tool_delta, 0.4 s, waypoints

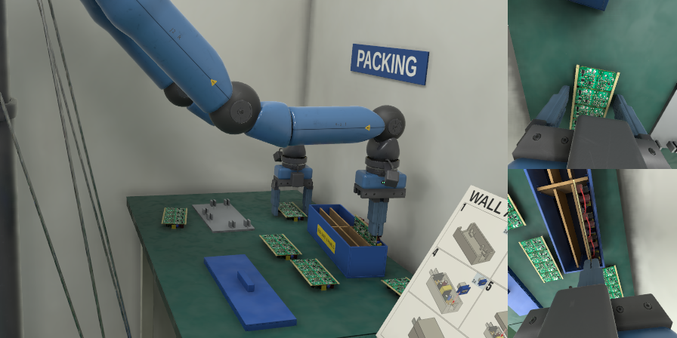R 278 409 1200, 1 100 0, 98 0 20, 1. L 126 494 1571, 0 100 0, -97 0 -25, 78. Base. Camera 511, 1 24 97, 100 -5 0

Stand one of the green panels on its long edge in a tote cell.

R500500524500500500499 L500500500500500500500 B500500500
